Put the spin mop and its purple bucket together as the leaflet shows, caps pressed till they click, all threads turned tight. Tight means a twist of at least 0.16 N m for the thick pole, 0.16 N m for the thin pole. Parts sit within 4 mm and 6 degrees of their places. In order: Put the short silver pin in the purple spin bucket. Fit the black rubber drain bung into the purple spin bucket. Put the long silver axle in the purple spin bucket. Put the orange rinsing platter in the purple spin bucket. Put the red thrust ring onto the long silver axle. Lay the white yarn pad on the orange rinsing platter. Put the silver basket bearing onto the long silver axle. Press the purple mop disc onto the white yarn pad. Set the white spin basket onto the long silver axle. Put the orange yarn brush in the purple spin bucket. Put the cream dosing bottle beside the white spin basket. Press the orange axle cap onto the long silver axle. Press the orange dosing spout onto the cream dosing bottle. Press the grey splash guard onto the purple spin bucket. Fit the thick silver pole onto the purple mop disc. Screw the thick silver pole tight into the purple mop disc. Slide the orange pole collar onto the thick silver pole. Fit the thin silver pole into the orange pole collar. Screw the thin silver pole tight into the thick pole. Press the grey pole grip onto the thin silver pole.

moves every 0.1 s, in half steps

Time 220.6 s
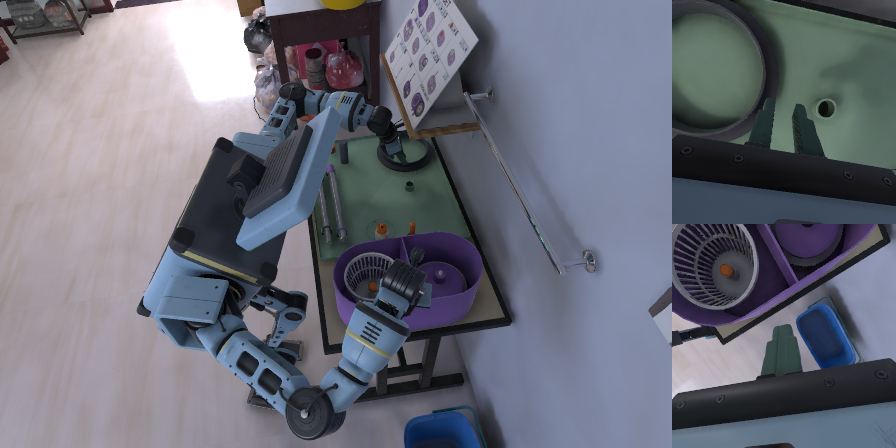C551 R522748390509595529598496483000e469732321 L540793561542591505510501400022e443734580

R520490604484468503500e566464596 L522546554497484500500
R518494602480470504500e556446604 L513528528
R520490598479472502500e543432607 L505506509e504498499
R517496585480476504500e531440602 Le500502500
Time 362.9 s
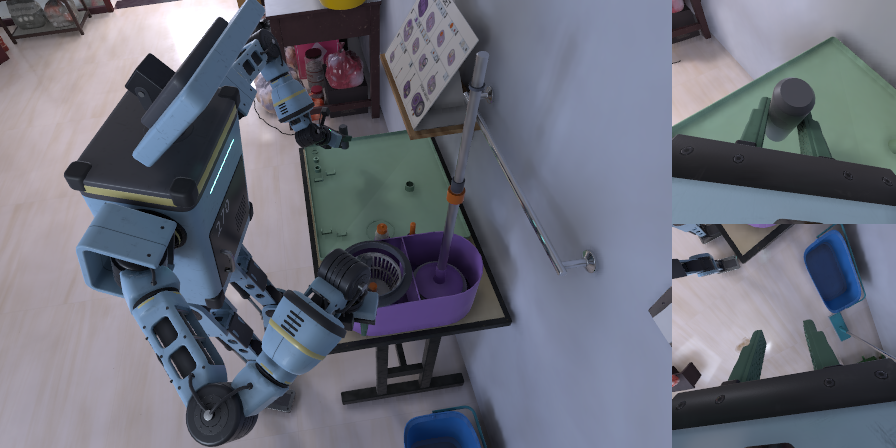C551 R488724359501600501598499478045e434696310 L486780585557556560573499432032e423687583

R500512500500500503500e500510506
hold
hold
hold
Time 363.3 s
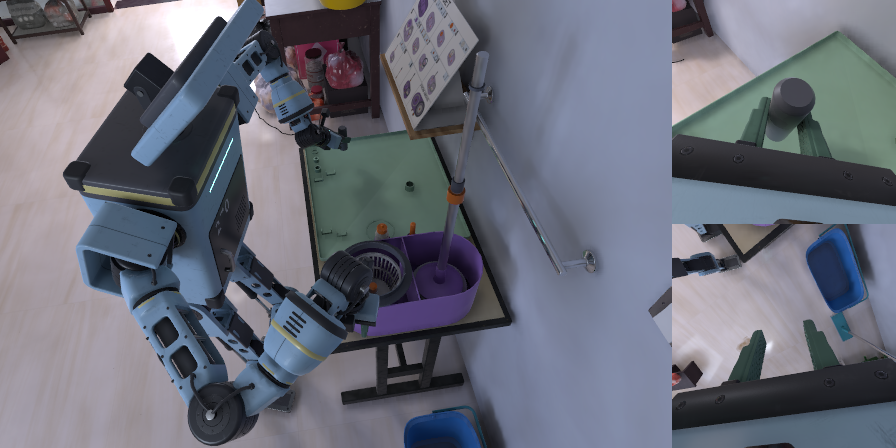C551 R488726359500600500598500478045e434697311 L485782585555558560573500432032e423688583

B499500498
B499500487
B500500471
B501500455
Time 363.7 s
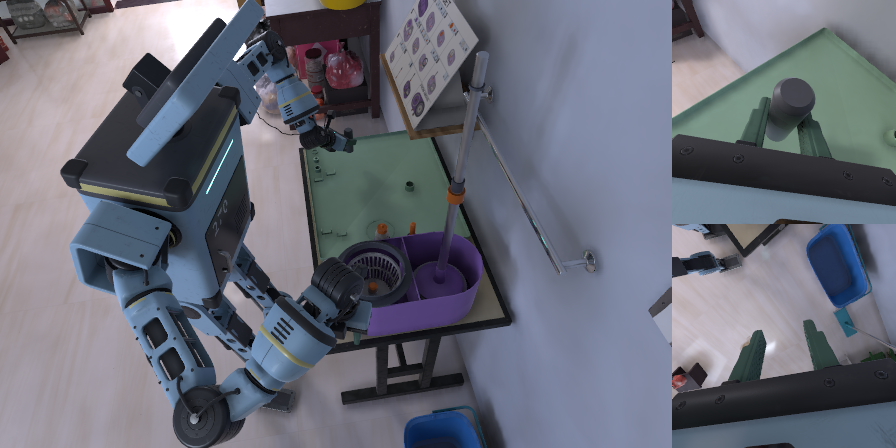C551 R483726354500600500596500472045e428697310 L493782579559558557569500428032e428688582

B500500443
B500500435
B500500432
B500500435
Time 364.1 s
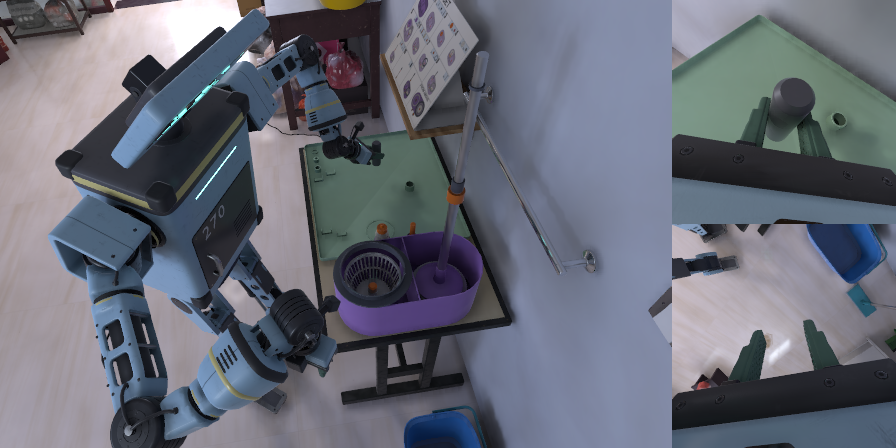C551 R465726338500600500589500454045e404697306 L519782557569558544554500416032e454688573

L500500500 B500500443
B500500455
B500500470
B500500487
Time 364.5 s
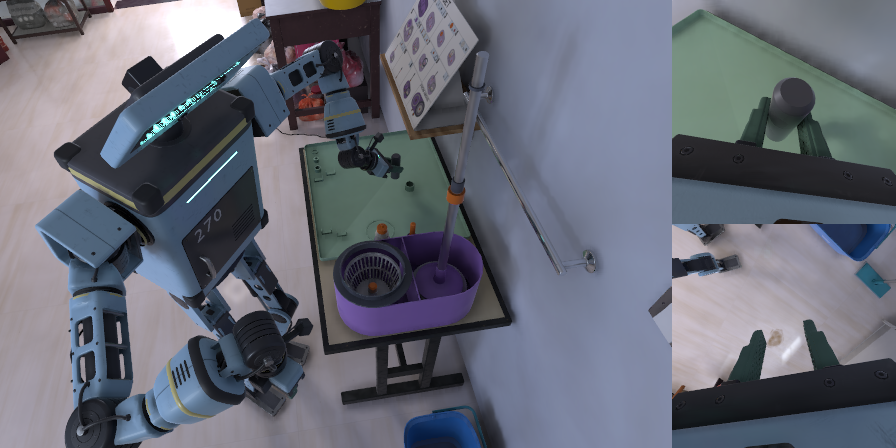C551 R452726330500600500583500444045e384697306 L532782541574558536543500410032e473688563

hold
hold
L494482484496506508500 B500500499
L489462468493514519500
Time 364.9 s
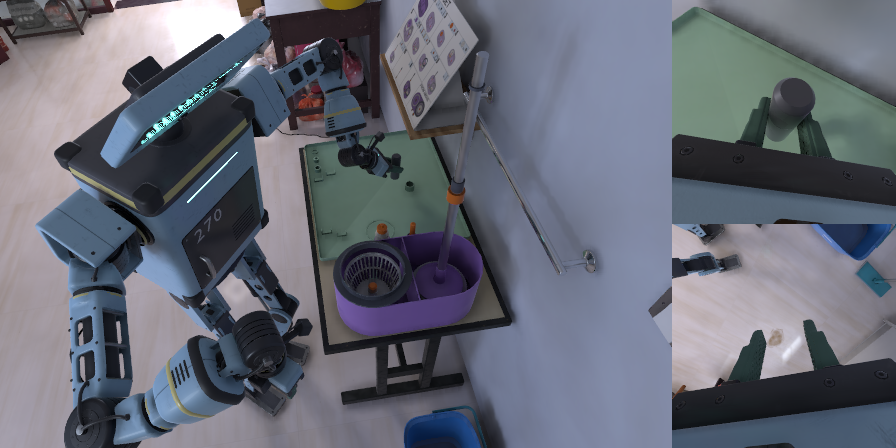C551 R452726330500600500583500444045e384697306 L531780539572561532540501408032e473686563

L485454455491518526500
L482458450490520529500
L483456446492522528500
L482456445492524528500
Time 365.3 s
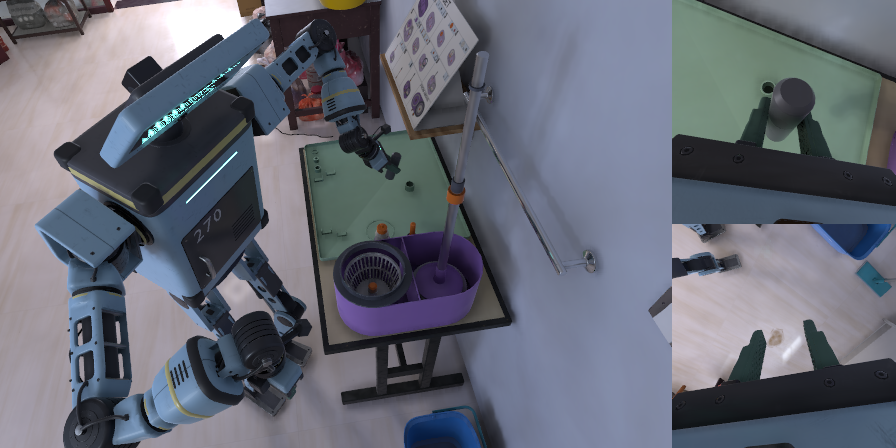C551 R452726330500600500583500444045e384697306 L528770528561577517525502403032e469673566

R500500500 L479452441495524528500
L480448439495524528500
L483446436496526527500
L483442433499528524500
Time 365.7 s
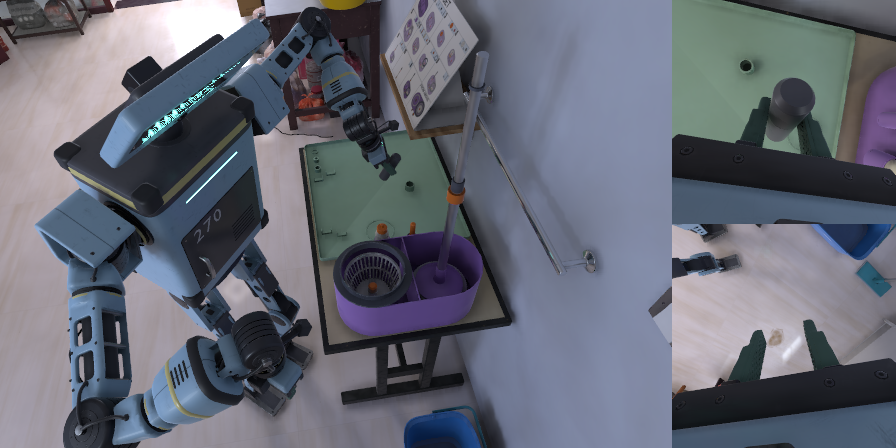C551 R452726330500600500583500444045e384697306 L523758514547588504506502400032e466666566

L482438429501530523500
L484434425500530521500
L487430422501530517500
L490428422502532512500
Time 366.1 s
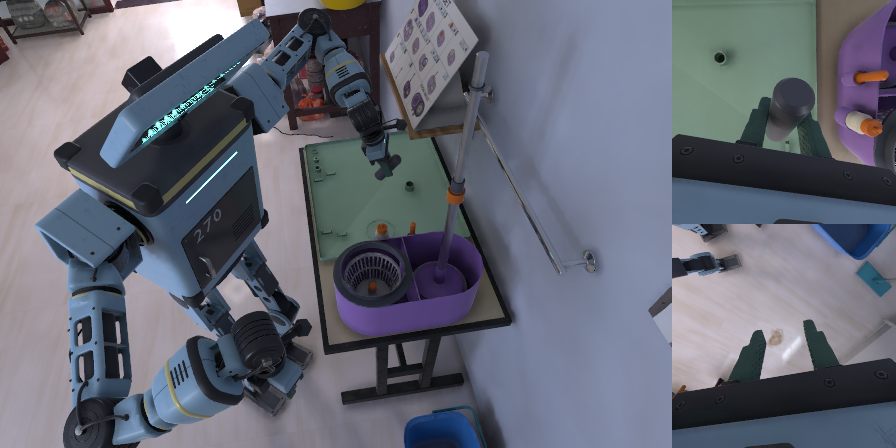C551 R452726330500600500583500444045e384697306 L520743498534594496483502402032e468666565

L499426425501532507500
L508422425501532504500
L515422427500530500500
L521420432496530495500
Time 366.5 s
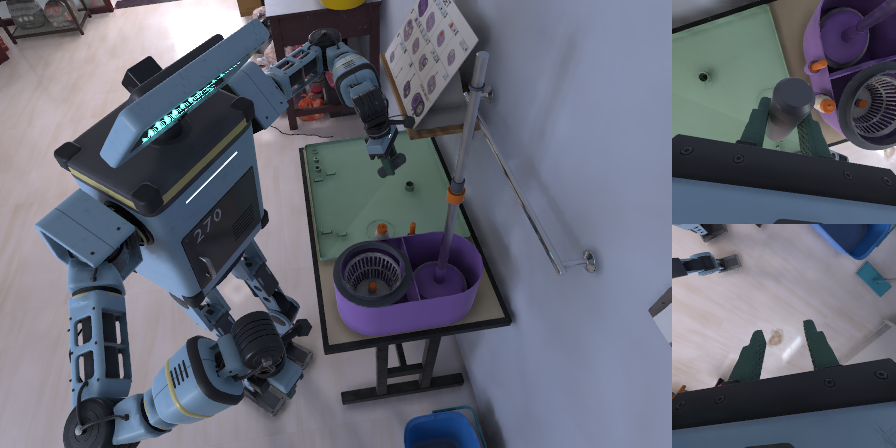C551 R452726330500600500583500444045e384697306 L522726482530595489459502409032e476679561

L531418437495530491500
L538414442493530488500e546536456
L540412451489528483500e534516466
L540408461486528480500
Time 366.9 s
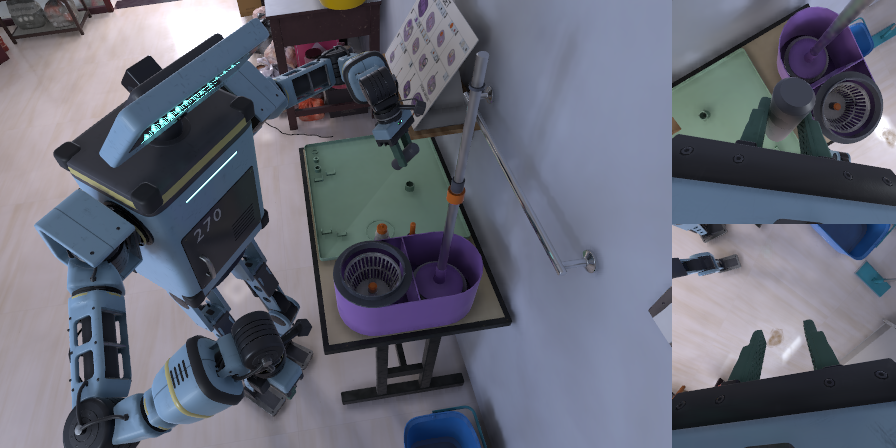C551 R452725330500600500583500444045e384697306 L530707470536590475440502420032e486687552

L534412472483526480500
L526410481480524480500
L518412490479522478500
L510416494478522480500
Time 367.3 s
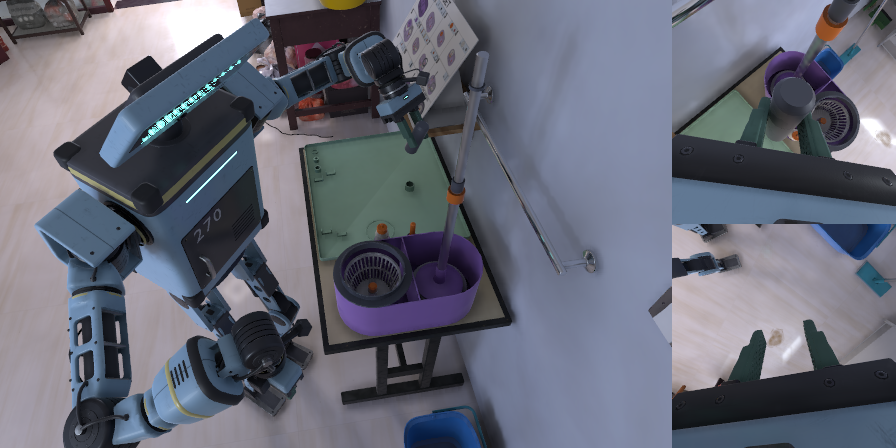C551 R452726330500600500583500444045e384697306 L535688467542579456427501432032e487685552

L503420495476522481500
L499420496475520482500
L496418498473518481500
L494414500473516483500
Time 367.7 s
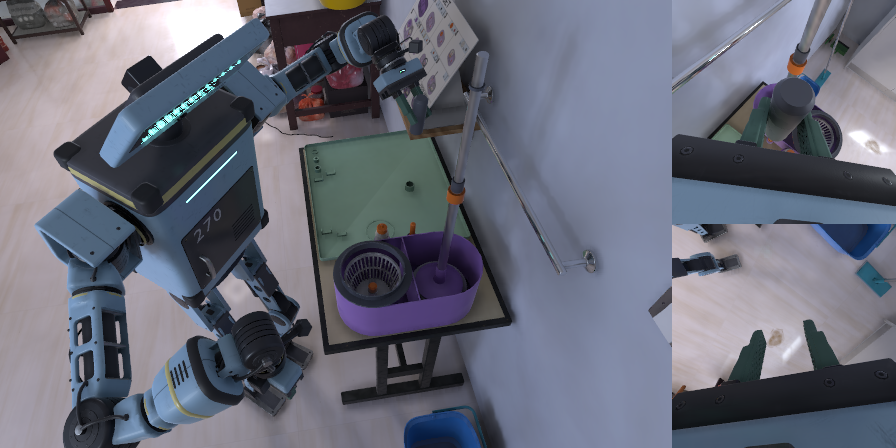C551 R452726330500600500583500444045e384697306 L534670466545562436418501443032e481680557

L496404498481510490500e521506482
L496396495e568520438
L500396487
L503392482
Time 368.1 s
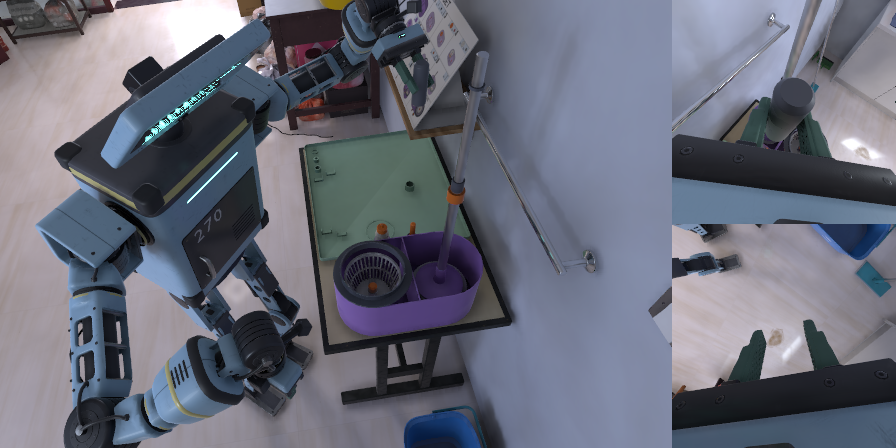C551 R452725330500600500583500444045e384697306 L534647465544557431416500446032e491680547

L508398472
L511400467
L519404460
L524406454e521420425
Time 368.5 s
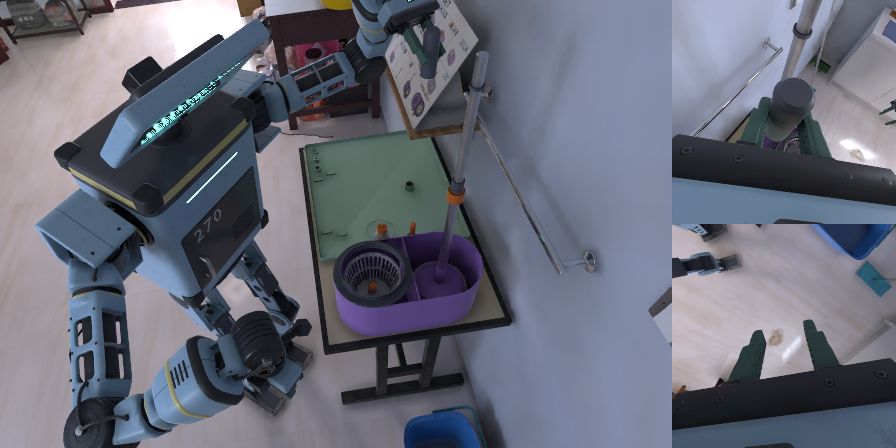C551 R452726330500600500583500444045e384697306 L537626457544558431416500446032e503668526

L529410447e507414434
L532414445499500498500e502418431
L536418441
L539422438
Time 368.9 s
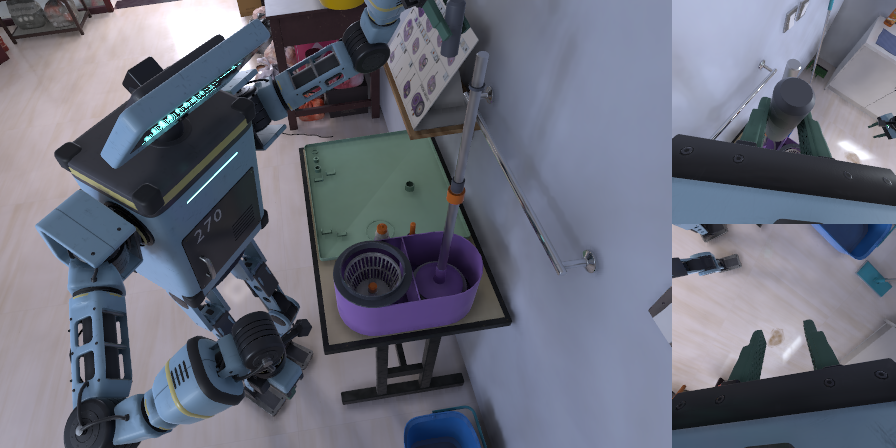C551 R452726330500600500583500444045e384698306 L544607445543558431415499447032e504649510

L538428437
L538438437
L538460442
L536486449
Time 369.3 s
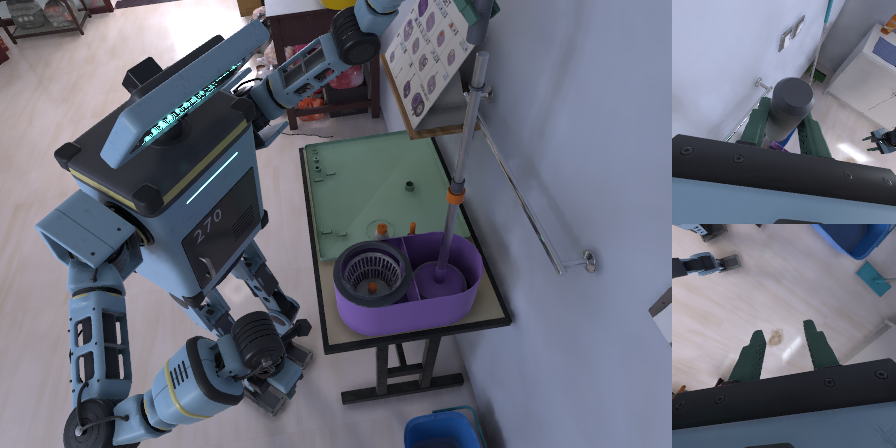C551 R452726330500600500583500444045e384697306 L551596432544558431415500447032e498633493

L527502467
L512502487
hold
hold
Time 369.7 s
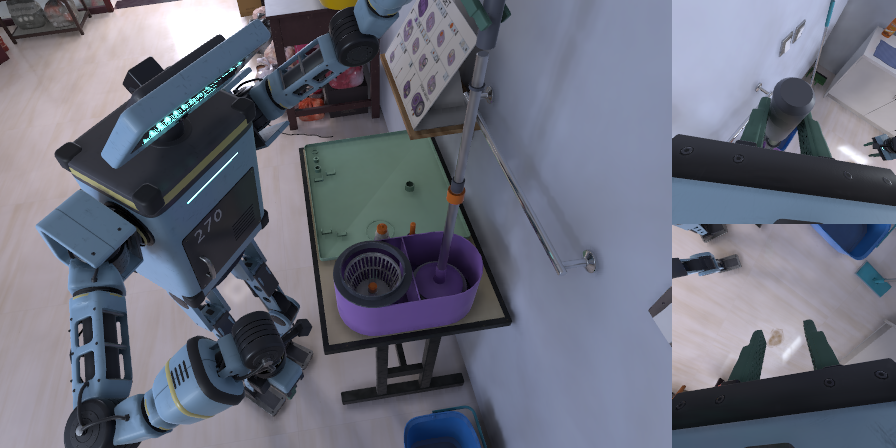C551 R452725330500600500583500444045e384697306 L553596429544557431416500446032e497631489

L497508497
L496514495
L497516497
L500516500
